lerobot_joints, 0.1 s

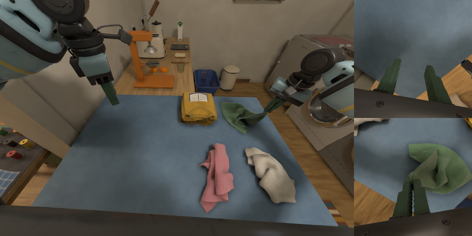R joints 99 52 -60 83 81 -97 -118, 583 -366 957, 9 12 -99, 56 81 15, 5. L joints 118 41 -63 106 99 -116 8, 466 206 1093, 1 0 -100, -86 -51 -1, 40. Torso joints 409. Base. Head 3 48. Camera 191 4 1312, 67 3 -74, 5 -100 0
{"right_j1.pos": 99.5, "right_j2.pos": 51.8, "right_j3.pos": -59.5, "right_j4.pos": 82.5, "right_j5.pos": 81.1, "right_j6.pos": -97.2, "right_j7.pos": -118.2, "right_grip.pos": 5, "left_j1.pos": 117.7, "left_j2.pos": 40.5, "left_j3.pos": -62.9, "left_j4.pos": 106.0, "left_j5.pos": 98.6, "left_j6.pos": -116.0, "left_j7.pos": 8.1, "left_grip.pos": 37, "t1.pos": 408.6, "forward.pos": 0.0, "left.pos": 0.0, "turn_left.pos": 0.0, "pan.pos": 3.0, "tilt.pos": 48.0}

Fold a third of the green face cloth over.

{"right_j1.pos": 93.3, "right_j2.pos": 49.8, "right_j3.pos": -55.3, "right_j4.pos": 81.0, "right_j5.pos": 77.6, "right_j6.pos": -97.7, "right_j7.pos": -119.6, "right_grip.pos": 6, "left_j1.pos": 113.9, "left_j2.pos": 40.7, "left_j3.pos": -63.6, "left_j4.pos": 105.9, "left_j5.pos": 96.7, "left_j6.pos": -114.8, "left_j7.pos": 7.0, "left_grip.pos": 37, "t1.pos": 427.8, "forward.pos": -0.1, "left.pos": 0.2, "turn_left.pos": 0.0, "pan.pos": 3.0, "tilt.pos": 48.0}
